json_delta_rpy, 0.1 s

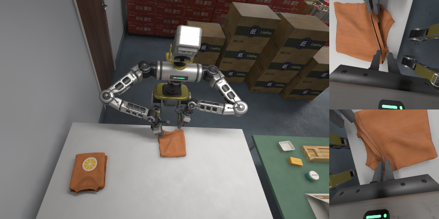R 338 -81 845, 10 41 -91, 99 -1 10, 7. L 277 40 865, 27 -31 -91, -96 0 -29, 20. Base. Camera 938 -182 1892, -62 9 -78, 2 99 10

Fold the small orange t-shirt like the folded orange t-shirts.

{"right": {"grip": 0.07}, "left": {"position": {"x": 2.6, "y": -6.3, "z": -0.3}, "rotation": {"roll": -1.7, "pitch": 0.1, "yaw": -0.4}, "grip": 0.14}}
